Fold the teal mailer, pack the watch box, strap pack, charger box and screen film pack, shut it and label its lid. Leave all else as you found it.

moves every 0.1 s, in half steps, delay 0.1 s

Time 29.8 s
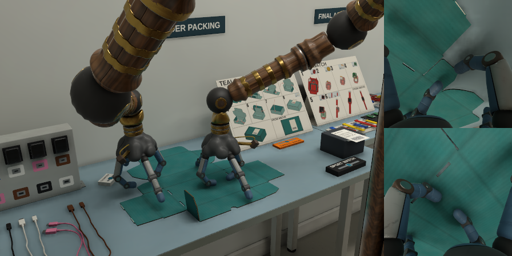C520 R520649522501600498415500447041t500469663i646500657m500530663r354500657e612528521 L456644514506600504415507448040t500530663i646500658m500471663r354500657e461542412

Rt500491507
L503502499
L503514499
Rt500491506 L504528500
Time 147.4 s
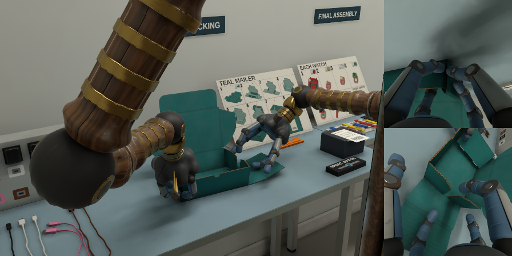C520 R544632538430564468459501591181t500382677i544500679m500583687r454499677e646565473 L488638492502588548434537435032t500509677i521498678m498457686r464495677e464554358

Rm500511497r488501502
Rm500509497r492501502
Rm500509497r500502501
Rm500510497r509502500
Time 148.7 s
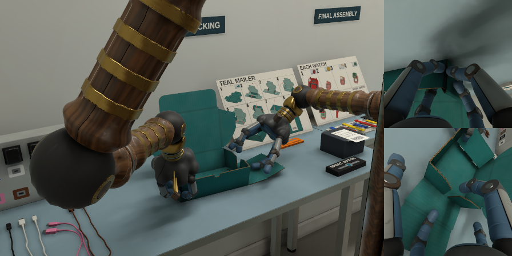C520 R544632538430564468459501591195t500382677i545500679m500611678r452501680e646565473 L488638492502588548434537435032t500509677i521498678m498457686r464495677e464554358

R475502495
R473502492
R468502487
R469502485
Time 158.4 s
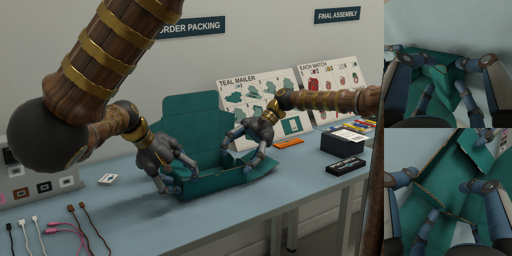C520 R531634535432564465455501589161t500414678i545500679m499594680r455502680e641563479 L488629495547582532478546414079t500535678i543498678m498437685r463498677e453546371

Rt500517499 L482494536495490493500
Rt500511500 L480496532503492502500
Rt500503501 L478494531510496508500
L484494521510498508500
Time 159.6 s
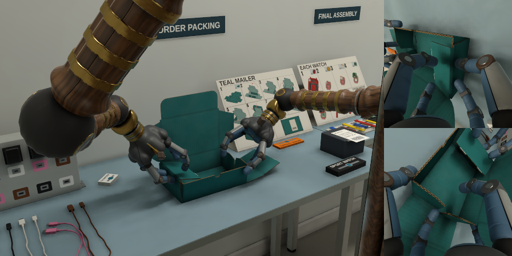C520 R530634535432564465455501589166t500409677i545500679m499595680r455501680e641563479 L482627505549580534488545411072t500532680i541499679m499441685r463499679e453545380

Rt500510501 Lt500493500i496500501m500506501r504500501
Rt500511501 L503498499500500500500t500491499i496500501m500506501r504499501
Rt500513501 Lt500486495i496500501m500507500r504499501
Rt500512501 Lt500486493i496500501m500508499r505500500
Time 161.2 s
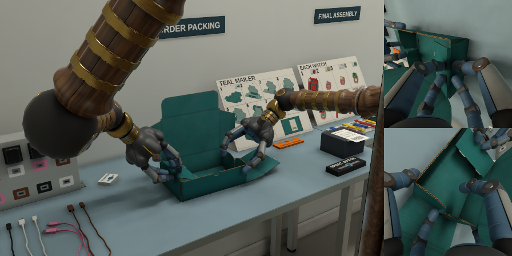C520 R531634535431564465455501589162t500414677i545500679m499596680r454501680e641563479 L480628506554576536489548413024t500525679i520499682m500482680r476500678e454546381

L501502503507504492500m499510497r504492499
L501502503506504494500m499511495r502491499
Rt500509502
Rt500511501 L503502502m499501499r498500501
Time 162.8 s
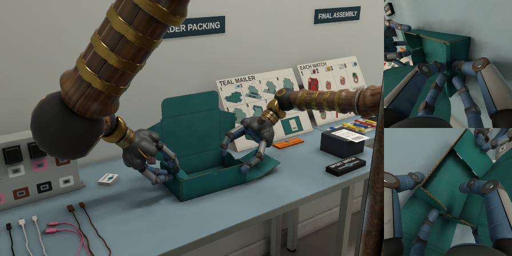C520 R531634535432564465455501589152t500424679i545500679m498596679r454501680e641563479 L480628507559572537490552415021t500525679i518500682m500485679r474501679e455547382

L507518499m500504498r510499496
L508520498m496505498r503496499
Lm495502501r493496504
L511516497m489504501r486494507
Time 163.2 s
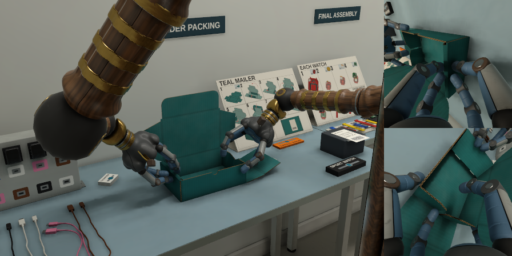C520 R531634535432564465455501589152t500424679i545500679m498596679r454501680e641563479 L479630507559571537490552415022t500525679i520497683m506483679r483503675e456547383

Lm487507499r482492507
Lm487510498r481490507
L507512499t500501501m487514494r486491504
Lm487517490r497497501
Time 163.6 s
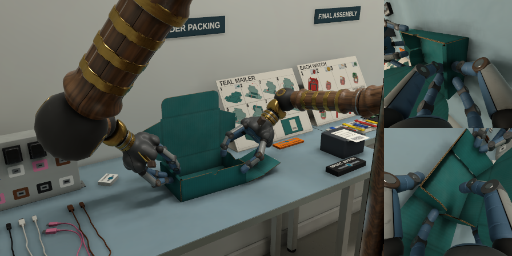C520 R531634535432564465455501589152t500425679i545500679m498597679r454501680e641563479 L480630507559572537489552415024t500524678i519496683m504481682r465495682e456547383

Lm487514492r512505497
hold
Lm497503497
Lm494503497
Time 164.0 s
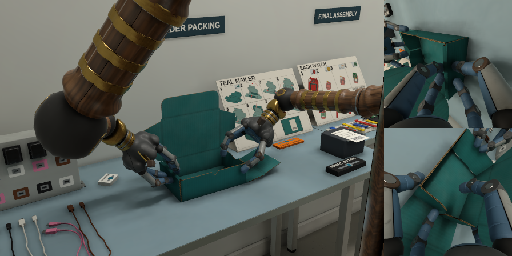C520 R531634535432564465455501589152t500425679i545500679m498597679r454501680e641563479 L480630507559572536489552415023t500525679i519497682m503482681r467498682e456547384

L509514500496500503500m491504496e498496512
L507516504490500513500m487508494e486484522
L508520507486502524500t500501501m487512493r503499499e480476532
L510522506483500530500m487516492r501498500
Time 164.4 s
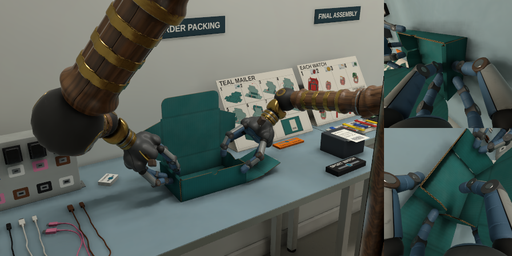C520 R531634535432564465455501589152t500425679i545500679m499597679r454501680e641563479 L480631507556576534487549414025t500525679i519497683m503481680r471500681e454545385

L510522503482500533500i495504498m487514494r499496501
L511520501482500533500t500499499m500503500
L509518500483498531500t500498499m502504500
L506518501483498530500t500498498i496501499m504504499r502498499
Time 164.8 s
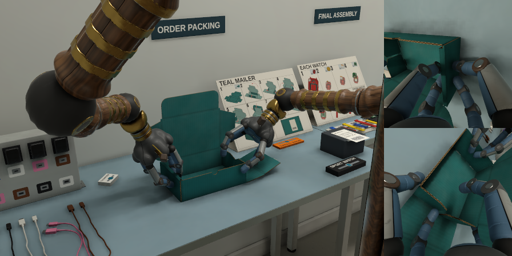C520 R531634535432564465455501589152t500425679i545500679m499597679r454501680e641563479 L481635508536590523476533409022t500525679i515500681m498484679r470500681e450540393

L508516502485498531500m503505499r503501499e502478558
L508516502485498531500i495501498m501504498r505502498e506478563
L507516499486498529500t500499501m498503498r507504498
L506514501486498524500t500500501i496502498m497500498r507503497
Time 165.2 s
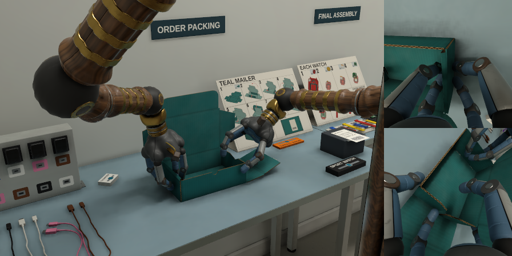C520 R531634535432564465455501589152t500425679i545500679m499597679r454501680e641563479 L482639509515598512472516405017t500524678i514500681m503487679r472499681e450536404

L504512500490500517500
L503508499497500510500t500501500m498497501
Lm498495503r501499500
Lt500499500m497494504
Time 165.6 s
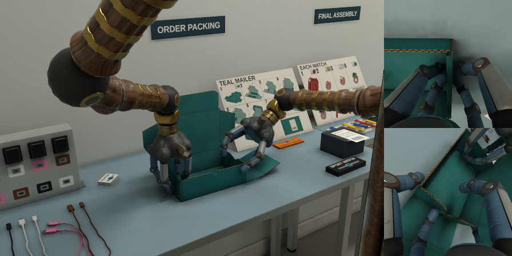C520 R531634535432564465455501589152t500425679i545500679m499597679r454501680e641563479 L482641509502600506472506404020t500525679i513500681m500486678r477503678e452534411

Li498502499m499498502r500498500
L500502496499500502500t500499500i497500498m501507499
L498502495m502510498
L497500494498500503500t500501500m501509498r500498500
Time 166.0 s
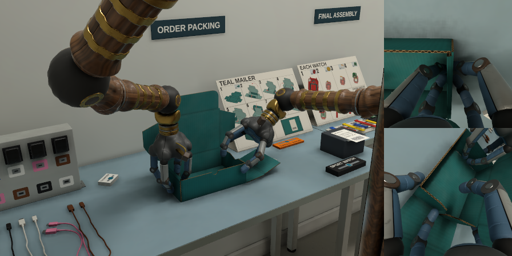C520 R531634535432564465455501589152t500425679i545500679m499597679r454501680e641563479 L482642509501600505472505404022t500525679i513500680m499483681r477502679e452534412

L497500496498498503500t500490496i484501491m500515491r513498494
L499500497498498503500t500478488i467500477m499531477r530499482
Lt500471482i458500466m499539467r539499472
L501500498498500503500
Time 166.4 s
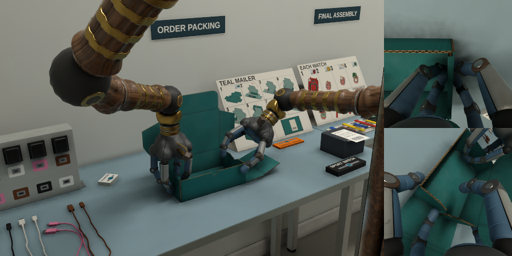C520 R530634534432564464455501589152t500425679i545500679m499597679r454501680e641563479 L481642508499600504473503404014t500522678i511500679m500489679r480502678e453534413

L501504498495500509500t500472481i456501462m500542463r535495473
L502508501492500514500t500471480i455501460m500543462r534493473
Rt500495500 L502510501490498517500i456502461
Rt500491500 L503512499493498517500r534491474
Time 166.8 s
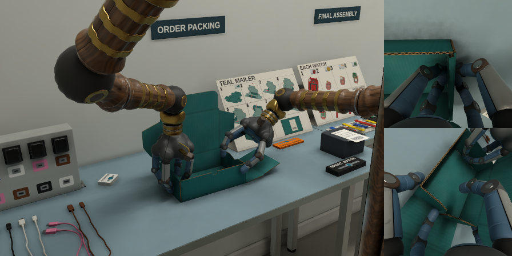C520 R530634534432564464455501589152t500425679i545500679m499597679r454501680e641563479 L482642508493600500472498404011t500521677i510499678m500490678r485506675e454533416

Rt500489500
Rt500496500
Rt500502500
Rt500505500 Li456503462m500542463r534489474
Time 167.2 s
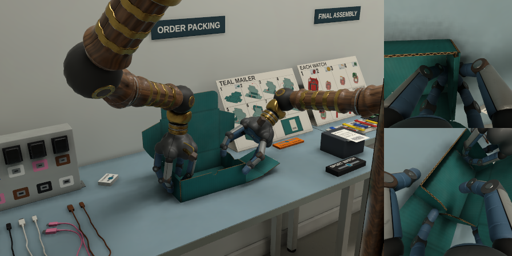C520 R530634534432564464454501589162t500415679i545500679m499596679r454501680e641563480 L482642508487599497472494404011t500521677i510499678m500490678r484506675e456532420

L501514498498498503500
L501518498496498507500
Rt500501500 L503522499496498511500i456501462m500543462r536494471
L503528499496496511500
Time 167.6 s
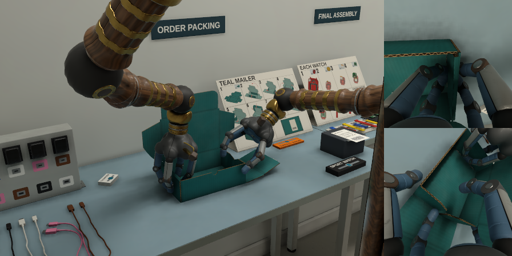C520 R531634534432564464454501589157t500419679i545500679m499596679r454501680e641563480 L482642508486599496472493404012t500521677i509499678m500490678r484506675e457532421

L501530498495496509500
L501530498496498507500
hold
hold
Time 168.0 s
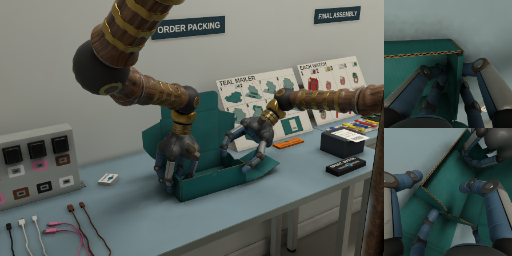C520 R531634534432564464454501589157t500420679i545500679m499597679r454501680e641562480 L482643509482598494472489405012t500522678i510500678m500491678r484508675e459532425

L500528496
L498526495502496501500
L497518494506496494500e495506488
L495512493507496488500
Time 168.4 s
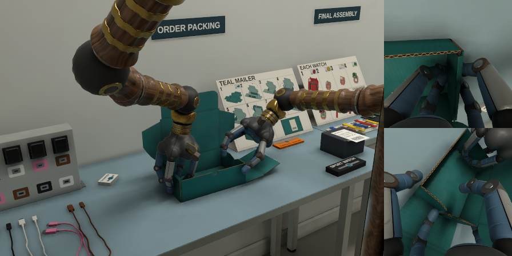C520 R531634534432564464454501589157t500420679i545500679m500597679r454501680e641563480 L482643509483598495472490404012t500522678i509500678m500491678r485508675e459532424

L495504493508498486500
L497500494509498489500
L498500495
Rr499500500
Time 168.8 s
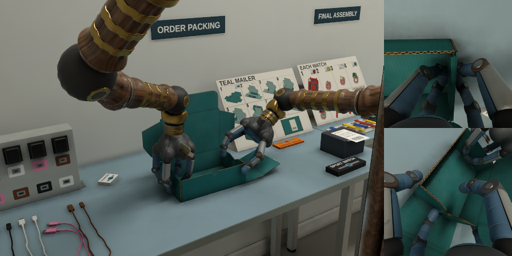C520 R530634535432564464454501589156t500420679i545500679m500595679r454501680e641563480 L481643509493600500472498404011t500521677i510499678m501490678r486507674e454533417

hold
hold
Lt500507503i490500492m500507494r498499497
Lt500511505i508500501m500492501r492499500
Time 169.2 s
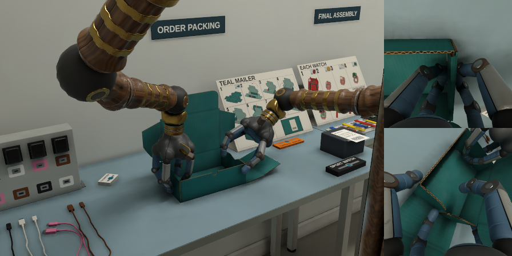C520 R531634535432564464454501589155t500420679i545500679m500594680r454501680e641563480 L481643508493600500472498404011t500521677i510499678m501490678r486507674e454533417

Lt500514506i508500501m500492501r492498500
Rm500493501 Lt500512505i508500501m500492501r492497500
Rt500502500m500492501 Lt500499499i508500500m500492500r492498499
Rt500504500 Lt500492496i508501500m499492500r492500499
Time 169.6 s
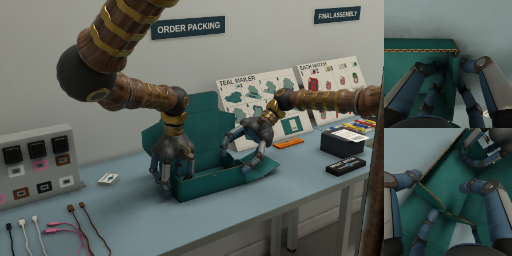C520 R530634534432564464454501589155t500418679i545500679m500593680r453501680e641563479 L481643508492600500473498404034t500535683i517499679m501482679r478506673e454533417

Rt500506500 Lt500491496i508501500m498492500
Rt500507500 Lt500494498i508502500m498492500r497501500
Li508502499m498492499r500501500
Lt500497499i502501500m498494499
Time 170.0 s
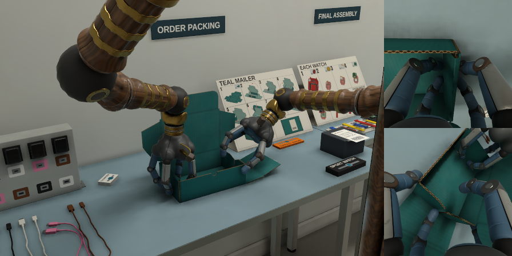C520 R530634534432564464454501589153t500420679i545500679m500593680r453501680e641563479 L481643508492600500473498404034t500526679i527500678m500473678r471506673e454533417

Lt500496499i498499501m498498500
Lt500496498i492499500m499505501
L501496498501500498500t500496498i492498500m501507501
L500486496508500486500i491499499m503508500
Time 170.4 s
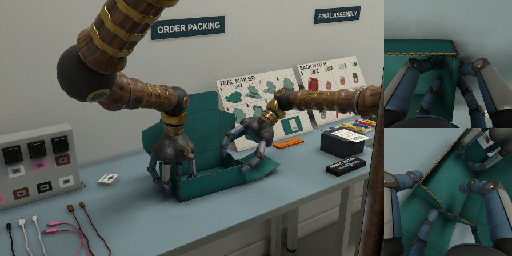C520 R531634534432564464454501589152t500421679i545500679m499593680r453501680e641563479 L481643508492600500473498404034t500524679i526499679m499471678r472507673e454533417

L498476495515500474500t500498498i492499499m504509500
Rt500499500 L497468494517502469500t500499498i495501498m503509498
L497466494518502467500t500499499i498502497m501504499e478508437
Rt500498501 L497466496518500467500e483508440
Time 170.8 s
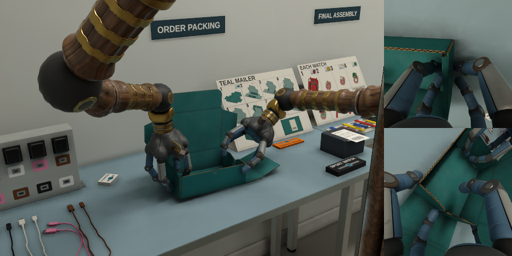C520 R531634535431564464455501589154t500419679i545500679m501592680r453501680e641563479 L481637508514598512473515405027t500527679i519498678m503481678r472507673e449535402

L495468497518500467500
Rt500503501 L496470495518502467500
Rt500506501 L496470495518502467500
L497474496517500470500t500494498i505501501m497494500
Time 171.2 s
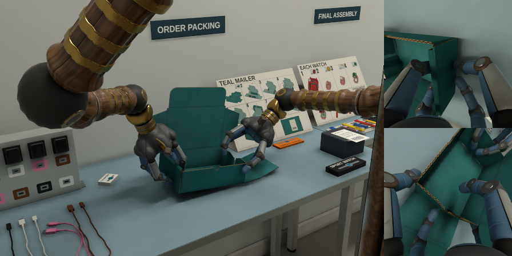C520 R531634535431563465455501589156t500417679i545500679m501592680r453501680e641563479 L481631507534591523477532408030t500529680i521499678m503480678r472507673e447537392

L498478499513500477500t500490497i507501502m494492500
L500486500508500486500t500483494i506504501m491492499
L502492501t500476491i501507500m489494499
Lt500473487i495510498m489500497
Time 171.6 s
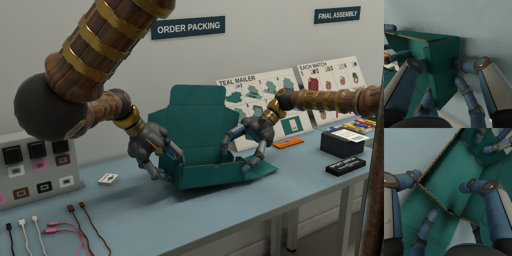C520 R531633535431563465455501589155t500419680i545500679m502593679r453501680e641563479 L480628507545585529481541411041t500529681i531497680m500469679r472507673e449540386

Lt500473485i488511496m492510496
hold
Rt500501499 Lt500502501i496503498m502501499r491493506
Rt500502498 Lt500505502m502500499r497493506
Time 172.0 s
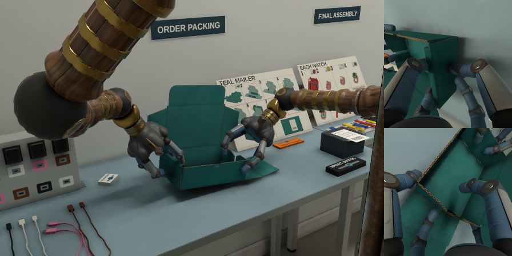C520 R531633535431564465455501589155t500419680i545500679m501594679r454501680e641563479 L480628507544585528480539410032t500518676i531497681m498466680r472506673e448540386

Rt500503497 L504494500r502495505
Rt500505497m501492501 L502496497r508499502
Rt500507499m501493501r498500500 L502496497498500499500i497501499r511500500
Rt500508502 L499496497499500502500t500499500r509500500
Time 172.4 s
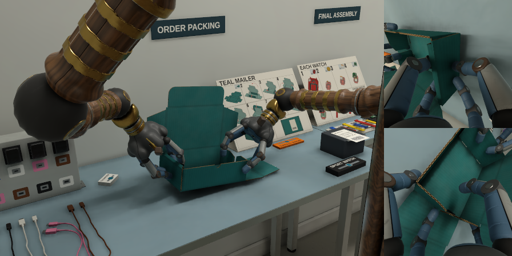C520 R530634534432564465455501589155t500418677i545500679m500592680r454501680e641563479 L480627507545584529482541411039t500525679i531499680m500466679r471501680e449540385

L499498497498500503500t500489494i480501490m500517492r517499490
Rt500501502 L499498497498500503500t500477486i462501477m500534481r533498477
Rt500501502 L499496497498500503500t500471479i452501465m500544470r542498465
L499494497497500505500t500474482i458503469m499539474r531497477
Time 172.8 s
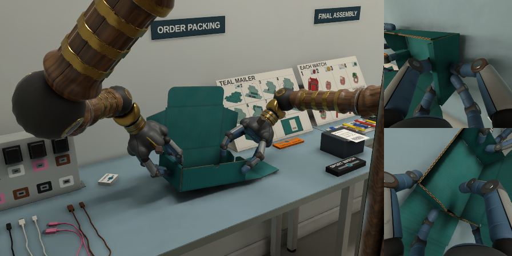C520 R530634534432564464454501589154t500419679i545500679m501592680r454501679e641563479 L479627507542586528480538410024t500517675i525497677m501473676r487504671e448539386

Rt500503501m499493501 L499494497497500505500t500478485i459504470m498538473r517495490e490488513
Rt500504500 L501494498498498503500i461506470r515495491e491488511
Rt500505499 L501494498498498503500i461506470m497536473r515494492e497494510
Le501500507
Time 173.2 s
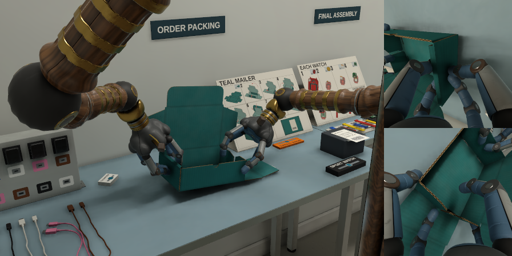C520 R530634534432564464454501589153t500419680i545500679m501592680r454500679e641563479 L479627507536590524478533408018t500514673i521496676m503476675r491504668e446536389

L501496498t501480486i461506470r514493493
hold
Lt501480486i461507469m497536472r513493493
L501498498502500497500t501483488i464508472m496533475r510492496
L503504499498500503500t501486491i468508477m496529480r504492500
